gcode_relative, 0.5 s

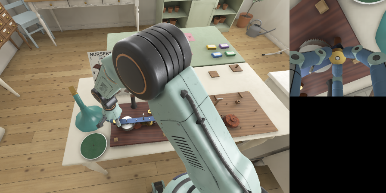R 387 310 89, 0 0 -100, 90 44 -1, 21, tips 0 -19 145, 15 9 146, -16 9 145. Base. Head -8 54. Camera 43 200 759, 58 -8 -81, -14 -99 0

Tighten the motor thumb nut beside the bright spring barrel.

G91 G1 X0.1 Y0.2 Z-0.7 A0.0 B-0.4 C-63.5 S6.2
